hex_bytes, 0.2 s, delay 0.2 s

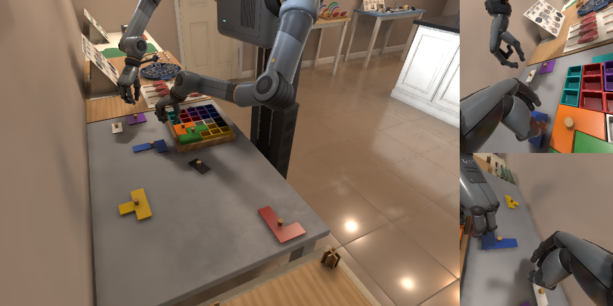R -411 510 1051, 0 100 0, -36 0 -93, 15, tips 16 31 123, 25 62 125, 6 62 125, -13 40 67. L -250 565 970, -3 100 1, 93 3 -36, 31, tips 17 -23 123, 26 -71 125, 6 -71 124, -13 -40 66. Base. Camera 674, 0 61 80, 100 0 0

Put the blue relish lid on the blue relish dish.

800800800800800800D6F80080080080080080080080080080080080070B7028ED7F38066D7AC5800800800800800800800800800800800800800800800
